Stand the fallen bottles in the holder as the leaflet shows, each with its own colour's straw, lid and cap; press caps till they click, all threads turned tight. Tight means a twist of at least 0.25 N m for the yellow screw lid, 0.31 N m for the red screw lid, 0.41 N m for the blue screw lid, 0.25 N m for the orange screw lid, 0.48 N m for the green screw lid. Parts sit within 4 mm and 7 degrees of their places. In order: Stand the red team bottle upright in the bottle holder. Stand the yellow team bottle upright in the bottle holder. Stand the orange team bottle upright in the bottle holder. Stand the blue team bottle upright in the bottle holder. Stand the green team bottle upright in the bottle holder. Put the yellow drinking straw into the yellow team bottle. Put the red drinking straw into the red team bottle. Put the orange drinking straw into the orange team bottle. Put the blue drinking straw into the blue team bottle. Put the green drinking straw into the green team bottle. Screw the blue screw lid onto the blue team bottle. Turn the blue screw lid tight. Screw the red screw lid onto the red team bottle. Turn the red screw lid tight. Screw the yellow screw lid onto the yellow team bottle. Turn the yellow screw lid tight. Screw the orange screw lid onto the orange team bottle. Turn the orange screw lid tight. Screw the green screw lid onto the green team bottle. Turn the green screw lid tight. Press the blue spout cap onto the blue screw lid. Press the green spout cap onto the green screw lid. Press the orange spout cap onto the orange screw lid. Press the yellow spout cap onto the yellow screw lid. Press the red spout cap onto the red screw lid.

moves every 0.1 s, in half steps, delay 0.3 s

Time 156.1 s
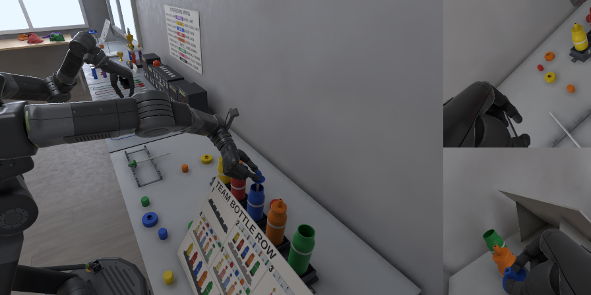C534 R528629400581551470467497406003t515534625i517557626m506545562r490543556l478542551e459568386 L405596491500600500405500468008t515470625i515437626m506457575r490460566l478461559e325596505

R499518499e494528500
hold
R497502497
hold
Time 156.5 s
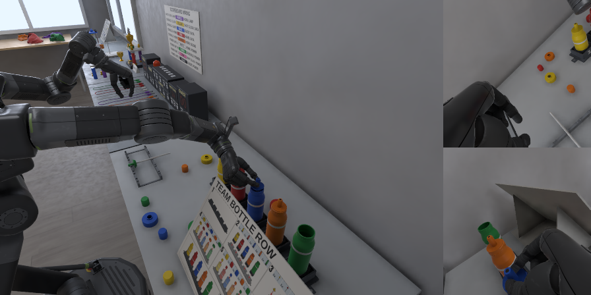C534 R528635401581551470467497406003t515534625i517557626m506545562r490543556l478542551e457574387 L405596491500600500405500468008t515470625i515437626m506457575r490460566l478461559e325596505

hold
hold
Rt501508498i501492497
R499498499500498500500t500499500i500499500
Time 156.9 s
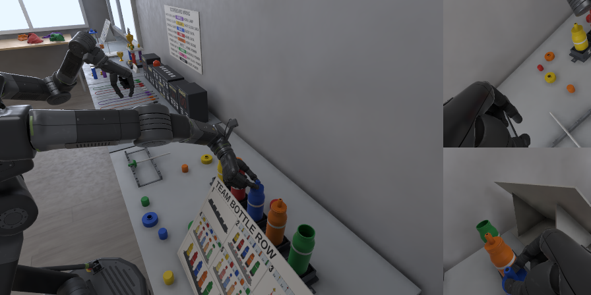C534 R528637400581551470467497406003t516534625i517557626m506545562r490543556l478542551e457576387 L405596491500600500405500468008t515470625i515437626m506457575r490460566l478461559e325596505

Ri500501500
R499496499t500498500i500501500
Rt500498500i500502500
Rt500497500i500503500
Ri499504499m500499504r500498503l501498503
Rt499499499r500497504l500499503
